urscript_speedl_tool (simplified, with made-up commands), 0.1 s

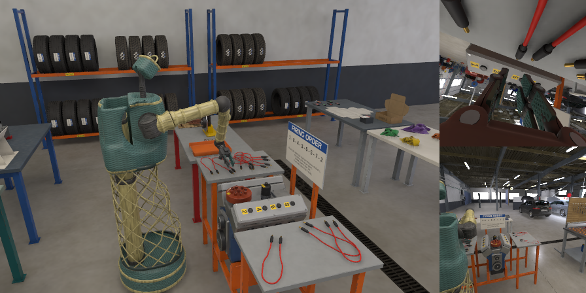R 77 1049 2291, 38 45 -81, 90 0 43, 28. Base. Camera 1128, 0 37 93, 100 1 0

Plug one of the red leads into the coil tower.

speedl(in_tool([0.000, -0.004, 0.052, 0.02, 0.36, -0.04]), a=5)
rq_move(190)
set_base([0.000, 0.000, 0.00])
